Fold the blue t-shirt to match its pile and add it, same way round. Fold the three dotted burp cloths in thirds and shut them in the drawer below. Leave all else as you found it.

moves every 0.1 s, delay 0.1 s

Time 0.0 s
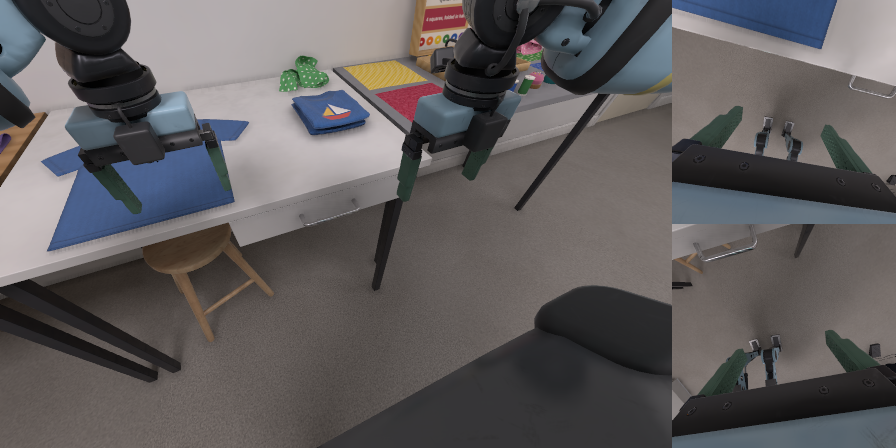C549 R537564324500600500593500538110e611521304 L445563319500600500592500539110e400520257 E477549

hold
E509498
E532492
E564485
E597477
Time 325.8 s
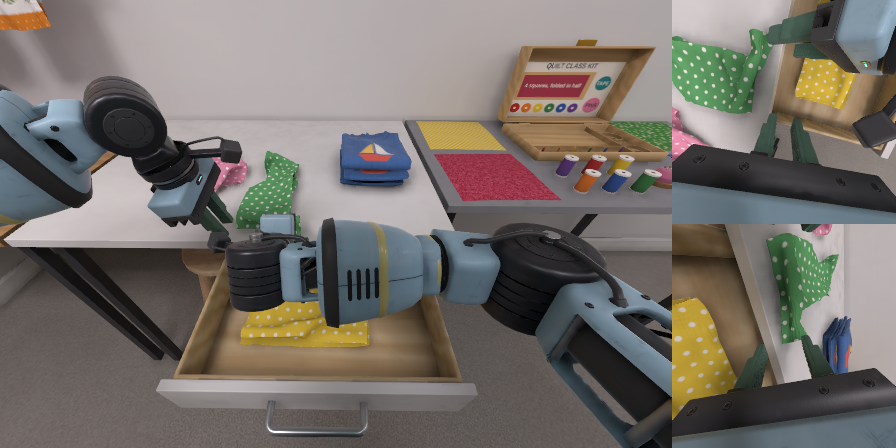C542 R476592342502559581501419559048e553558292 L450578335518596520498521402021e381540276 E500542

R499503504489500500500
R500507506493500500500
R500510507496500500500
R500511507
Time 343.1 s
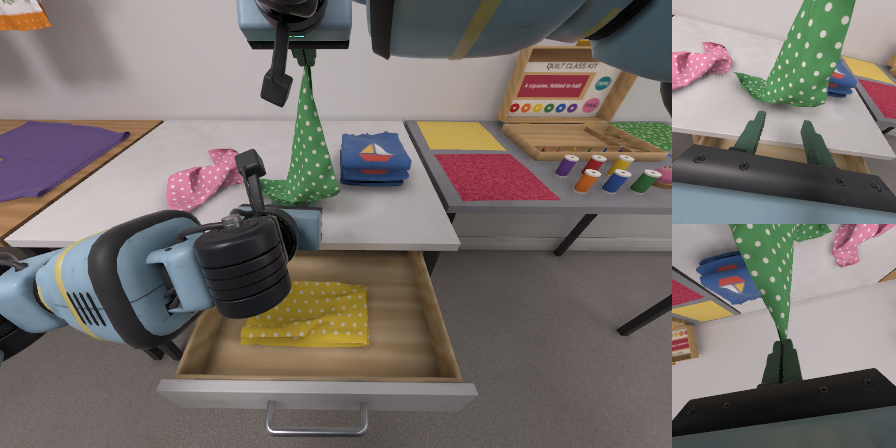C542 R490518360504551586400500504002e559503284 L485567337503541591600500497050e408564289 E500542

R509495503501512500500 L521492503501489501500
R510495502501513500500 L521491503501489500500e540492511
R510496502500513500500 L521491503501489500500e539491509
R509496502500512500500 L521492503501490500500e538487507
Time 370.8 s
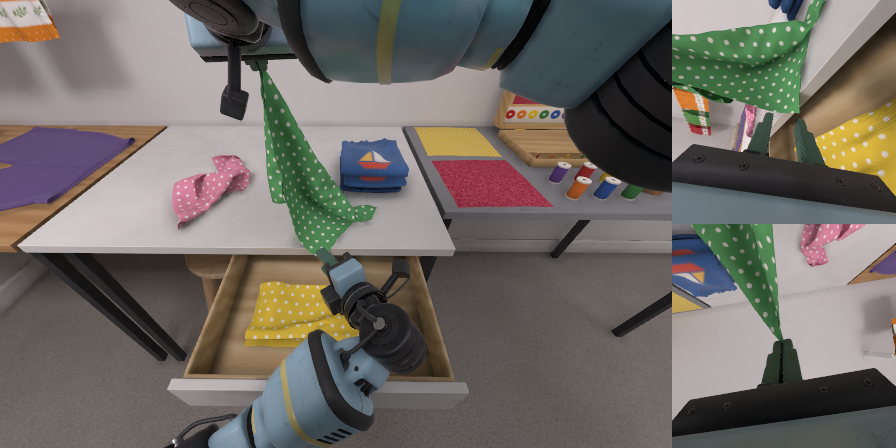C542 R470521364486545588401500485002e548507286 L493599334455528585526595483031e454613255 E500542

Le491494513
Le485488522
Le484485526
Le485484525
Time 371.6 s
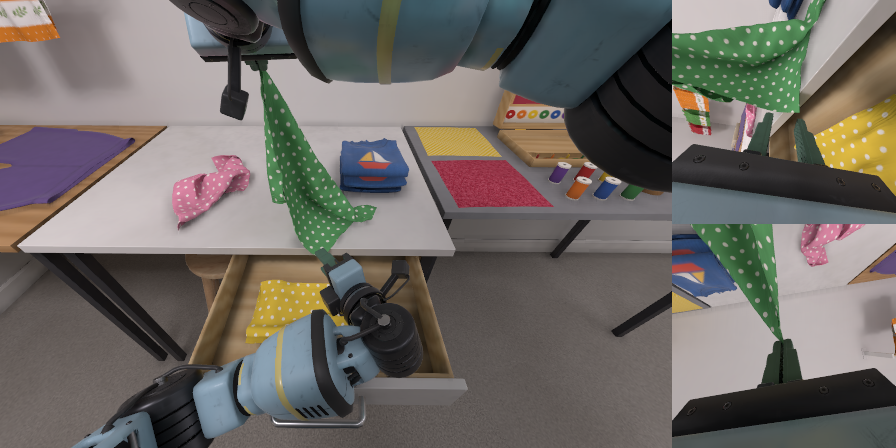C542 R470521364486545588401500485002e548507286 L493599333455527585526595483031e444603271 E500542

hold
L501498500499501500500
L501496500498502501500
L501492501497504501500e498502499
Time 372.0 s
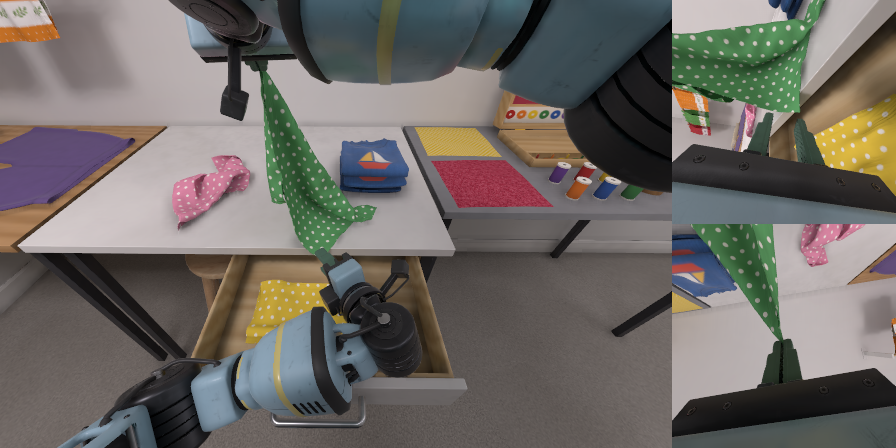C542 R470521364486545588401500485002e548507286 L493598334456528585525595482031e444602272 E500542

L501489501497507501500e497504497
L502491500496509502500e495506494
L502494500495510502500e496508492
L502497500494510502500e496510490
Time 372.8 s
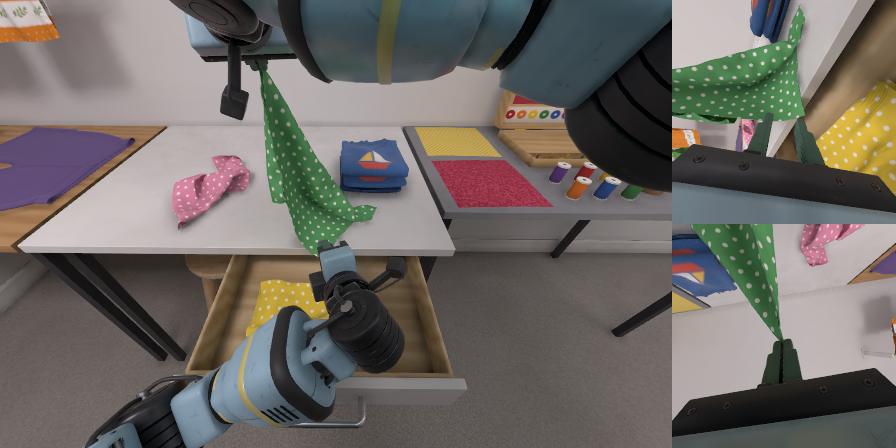C542 R470521364486545588401500485002e548507286 L494594334477539589513592463031e438607267 E500542

L499501499496507501500
L499501499497505501500
L500500499498503501500
hold
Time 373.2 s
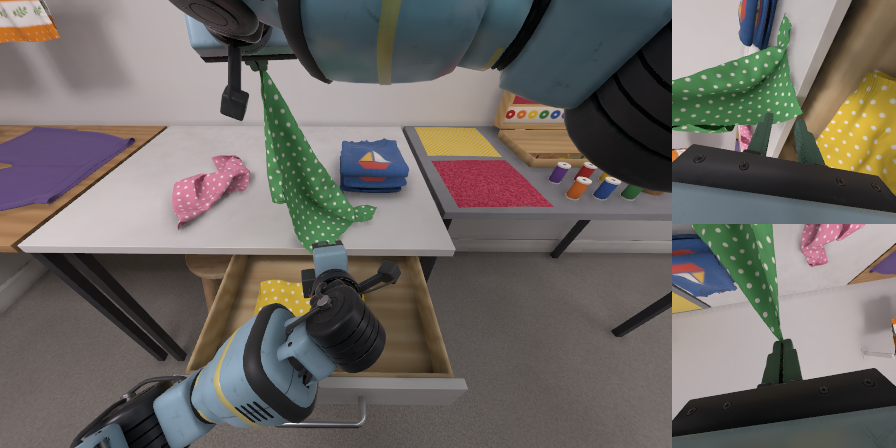C542 R470521364486545588401500485002e548507286 L493594333485544589507590457031e435607267 E500542

hold
hold
Le491491510
Le483480521
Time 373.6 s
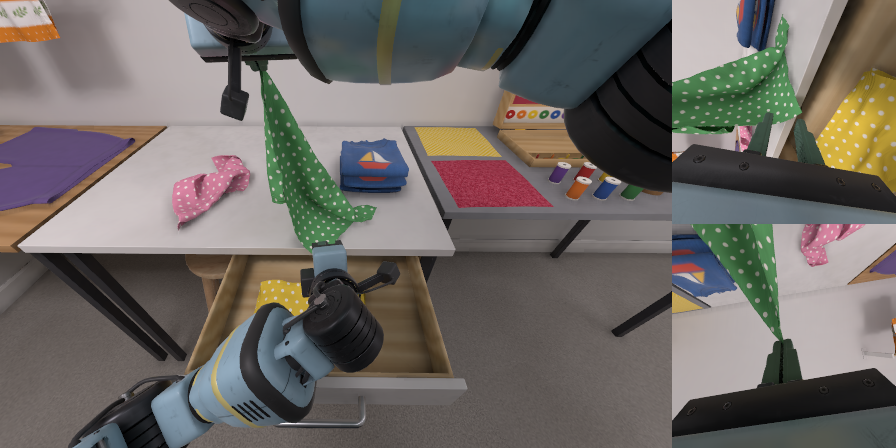C542 R470521364486545588401500485002e548507286 L493594333486544589507590456031e434605269 E500542

L499500501e482475525
Le479466531
L498500501500500500500e483467526
Le487470521
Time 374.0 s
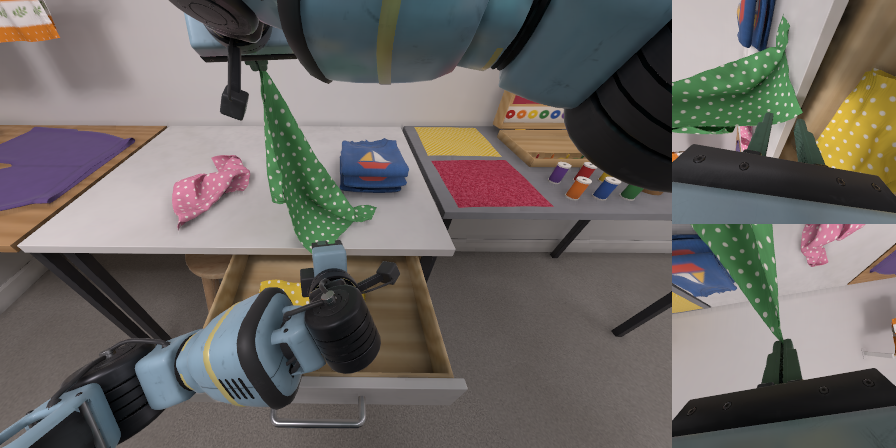C542 R470521364486545588401500485002e548507286 L493594333486544589506590457031e429597277 E500542

Le490469520
L500500500e492468518
L499501500499500500500e494468516
Le496467515
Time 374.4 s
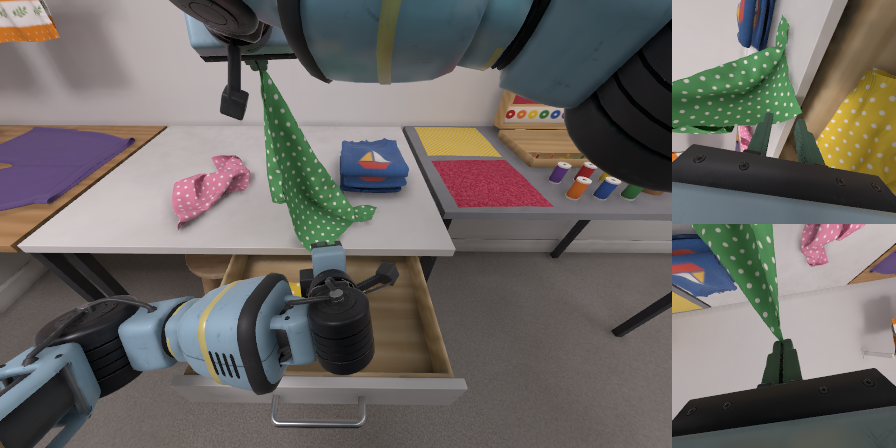C542 R470521364486545588401500485002e548507286 L493594333486543589506590457031e424583286 E500542

Le498466514
Le499472511
hold
L500500500
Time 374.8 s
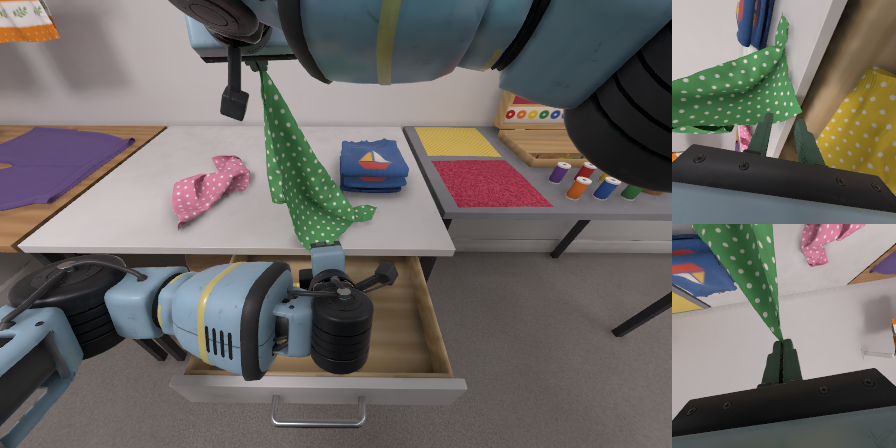C542 R470521364486545588401500485002e548507286 L493594333486544589506590457031e423569292 E500542

hold
hold
L500507502500500500503
L500514503501499500500
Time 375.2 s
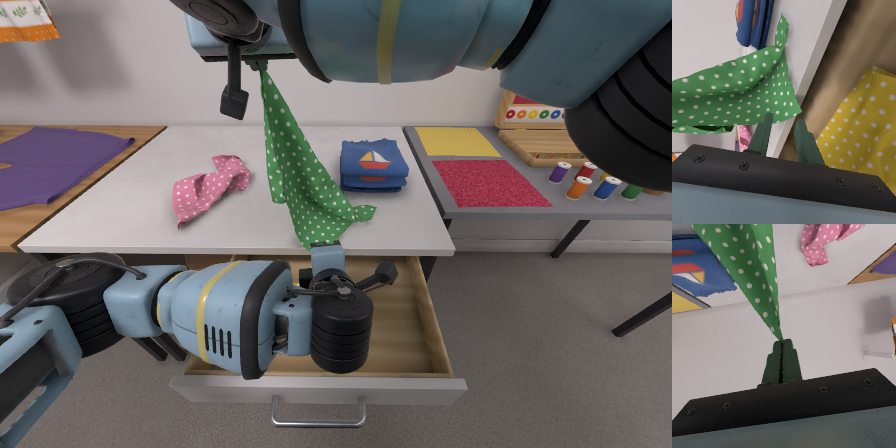C542 R470521364486545588401500485002e548507286 L493595334486544589506590457034e423569292 E500542

L499517503502499500500
L500517503
L500516503501499500500
L500515503502499500500e503504499
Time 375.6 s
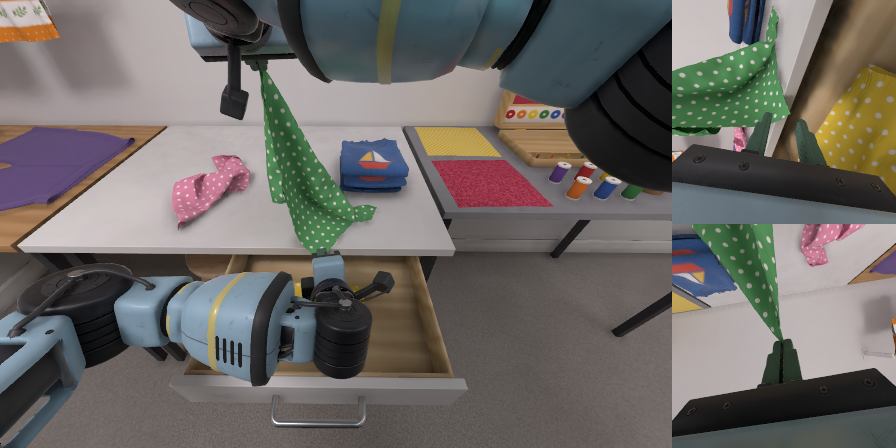C542 R470521364486545588401500485002e548507286 L493602335485542589507591459034e424573290 E500542

L500509502e501501500
hold
L500500500
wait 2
L500500501500499500500
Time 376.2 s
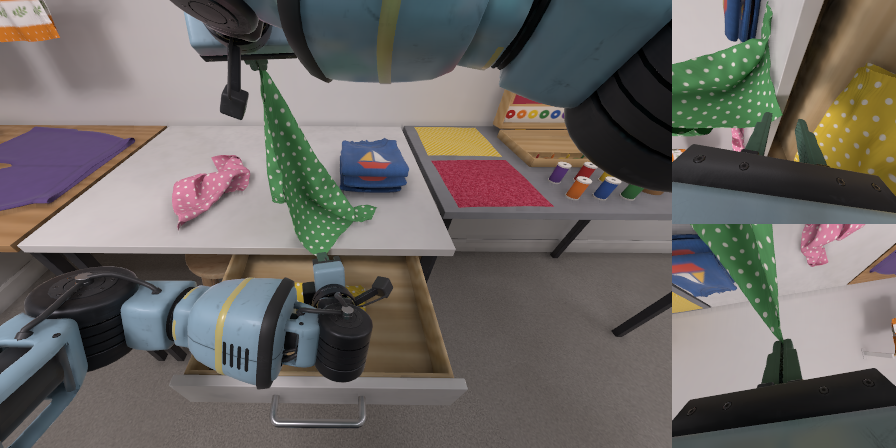C542 R470520364486545588401500485002e548507286 L493605336484541590507591460034e424573290 E500542

L499500504500498500500
L498500507500496500500
L498501510500494500500
L497501512500493500500
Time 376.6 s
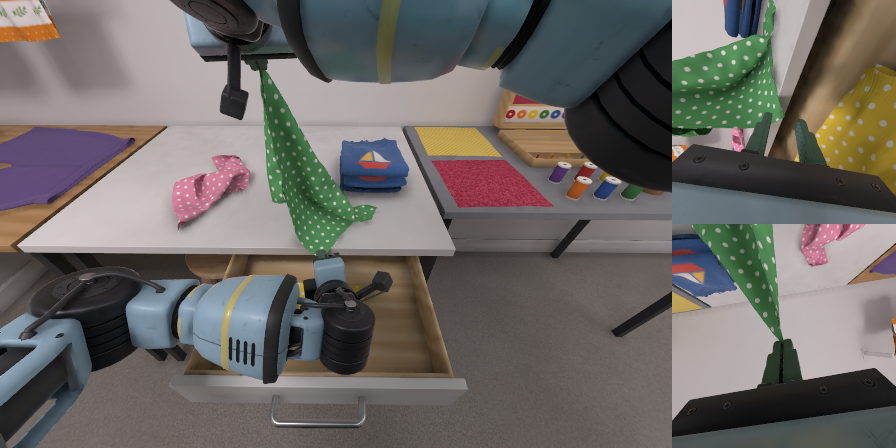C542 R470520364486545588401500485002e548507286 L492605338479541589510591460034e427574290 E500542

L496500512500493500500
L497500511500493500500
L498500511500494501500
L498500509500496500500
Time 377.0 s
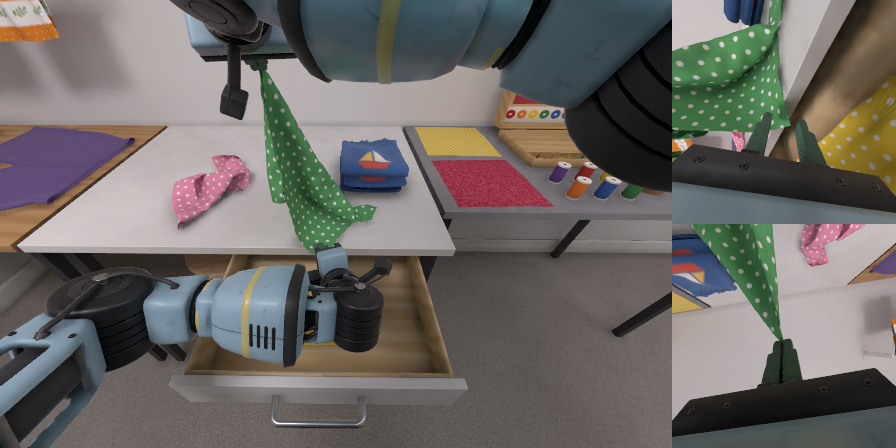C542 R470520364486545588401500485002e548507286 L491605343471541586513591461034e430574290 E500542

L499500505500497500500
hold
hold
hold
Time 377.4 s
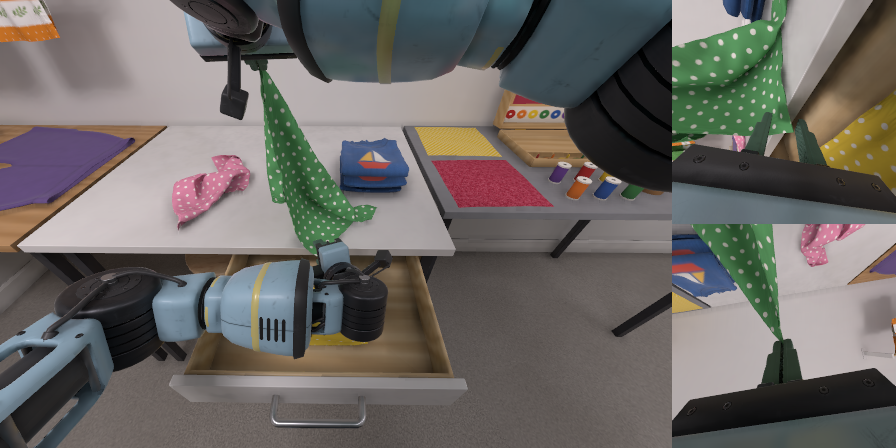C542 R470520364486545588401500485002e548507286 L491605345467541585514591462034e432574290 E500542

L500497501500500500491
L500495501
L500494501500500500491
L499495501
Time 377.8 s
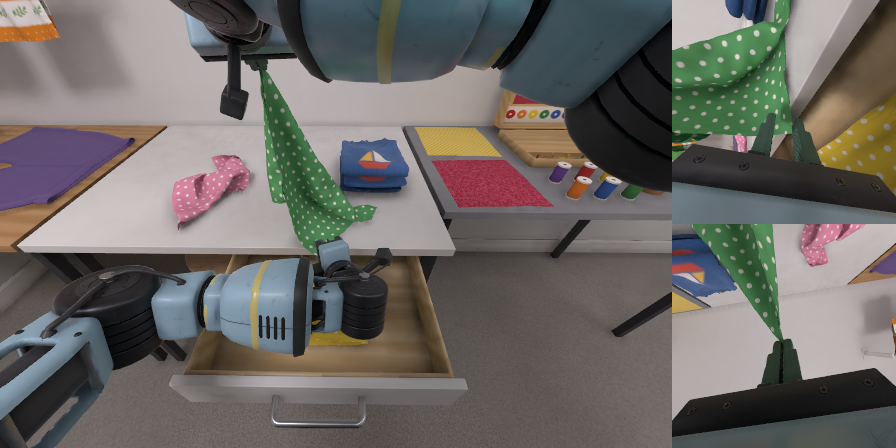C542 R470520364486545588401500485002e548507286 L491604345467541585514591462018e432574291 E500542

L499497500500500500493
hold
L500499500500500500496
hold
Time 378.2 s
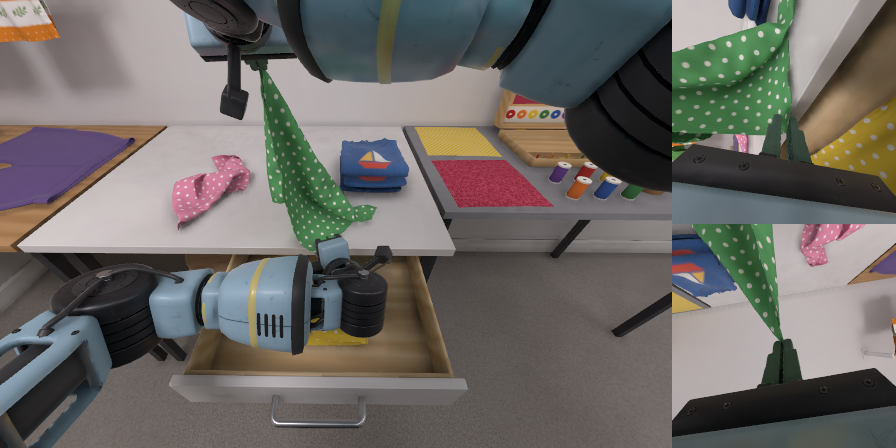C542 R470520364486545588401500485002e548507286 L490602345467541585514591462002e432573291 E500542

L500500500500500500497
hold
hold
hold
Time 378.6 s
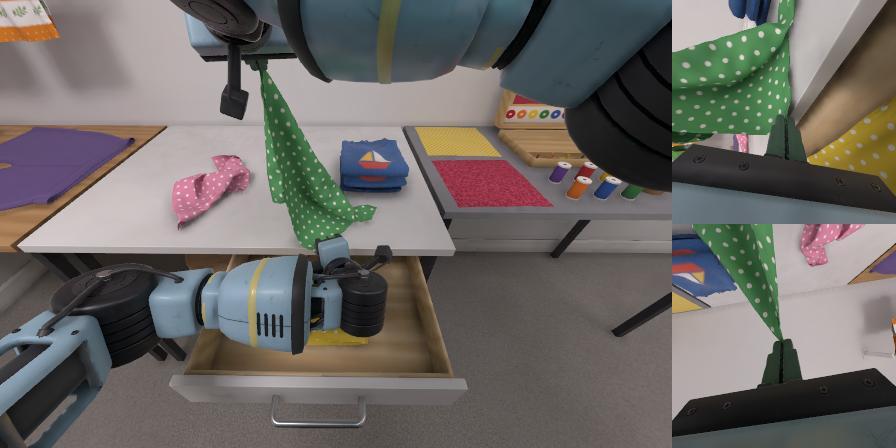C542 R470520364486545588401500485002e548507286 L490602345467541585514591462002e431573291 E500542

hold
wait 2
R500500499 L500500499500501500500
R499500498499500501500 L499500498499502499500
R498500496499500502500 L498499496498503499500
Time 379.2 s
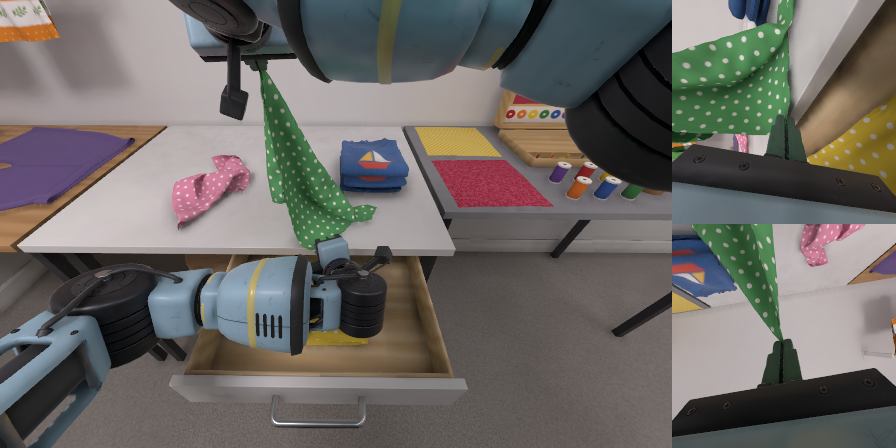C542 R470520363486546588401500485002e548507286 L490602345469542585514591461002e430573291 E500542

R497500493498500502500 L497499494497504499500
R496500491497501503500 L496499491496506498500
R495499489497501504500 L495499490495507498500
R494500488497500504500 L495499489495507498500e480496498
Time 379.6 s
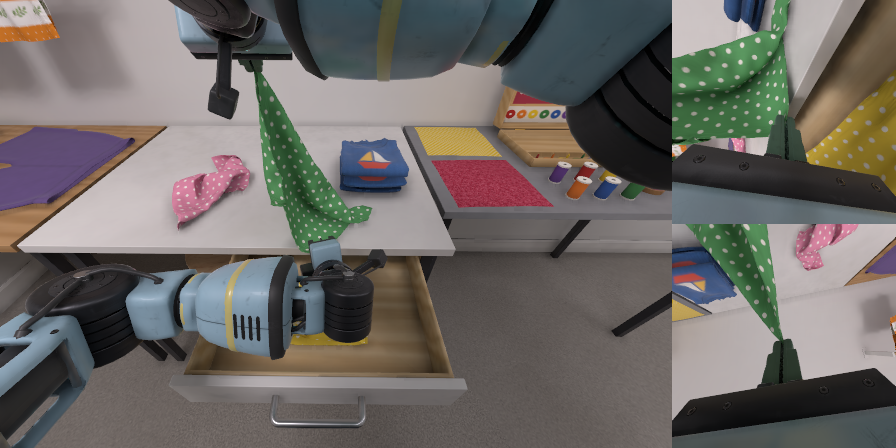C542 R468520359485548586401494486002e548507285 L489602341477547585513588454002e424573290 E500542

R495500489497500504500 L495499488495508497500e480494498
R495500489497501504500 L495499488494508498500
R494500488497501504500 L495499489494508498500
R494500488497501504500 L495498489495508497500
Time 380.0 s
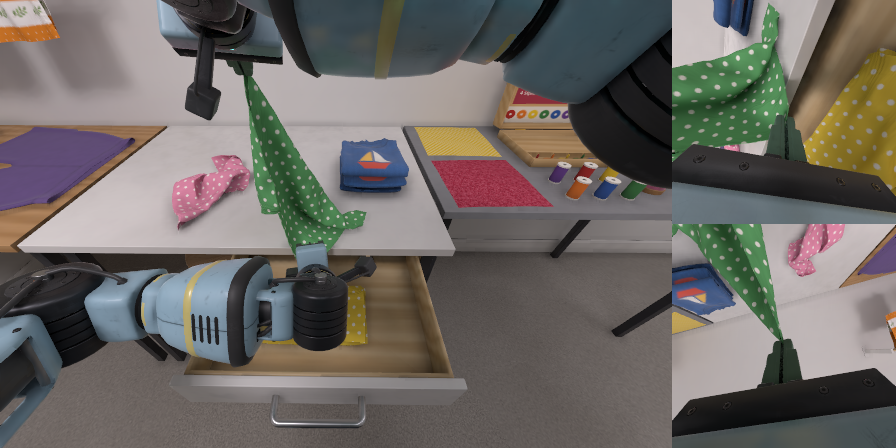C542 R466521354483551584402488487002e548506285 L486601336489555583509584446002e415571289 E500542

R495500489497500504500 L494499488495508497500
R495500489497500504500 L494499488495508498500
R495500489496501504500 L495499489495507498500
R495500490497501503500 L496499490495506498500
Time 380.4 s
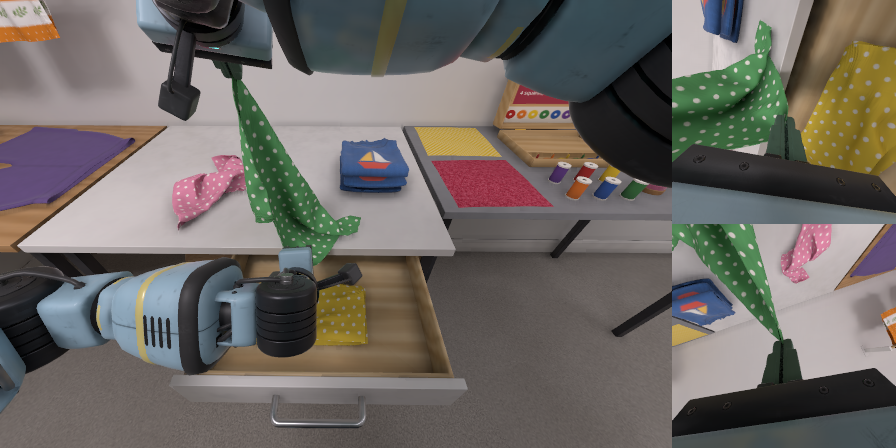C542 R464521350480553582402482489002e548506285 L484601332500560580506580440002e408570287 E500542

R496500493498500502500 L497499492496505499500
R498500495499500502500 L498499495498504499500
R499500497 L499500497499502499500
hold
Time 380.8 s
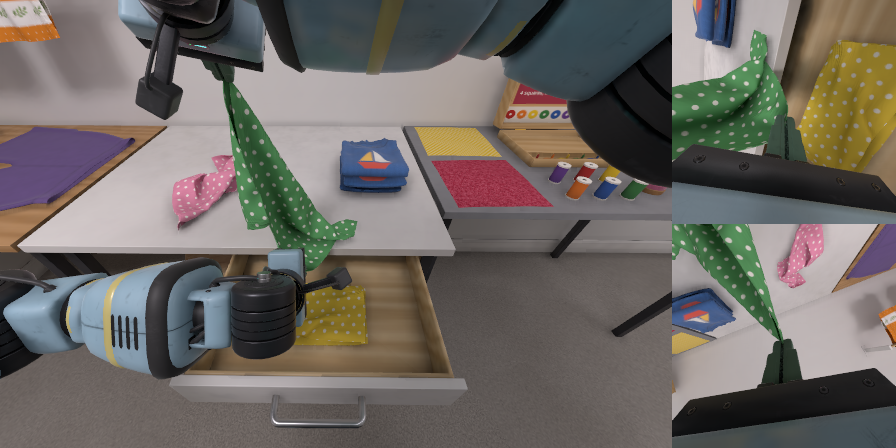C542 R462521347479555581403478490002e548506285 L483601329507564577503577436002e402569285 E500542

L500500500
hold
hold
hold
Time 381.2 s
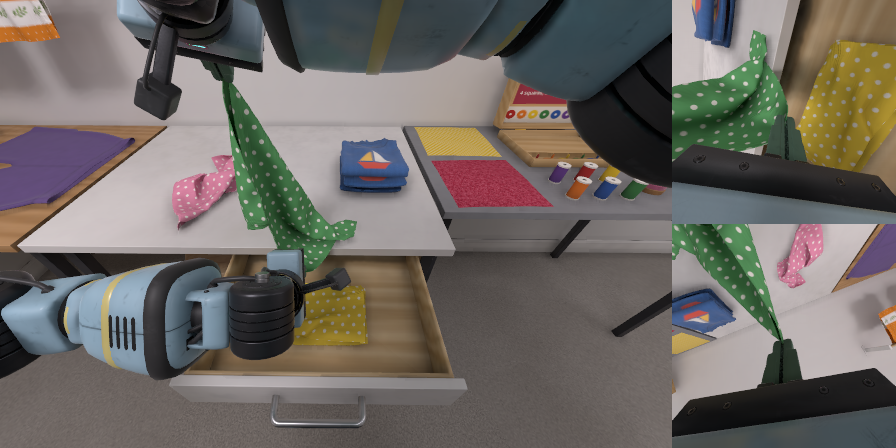C542 R462521347479555581403478490002e547506285 L483601329507564577503577436002e402569285 E500542

hold
hold
R500501502499500501500
R499502505498500502500
R498504510497500504500
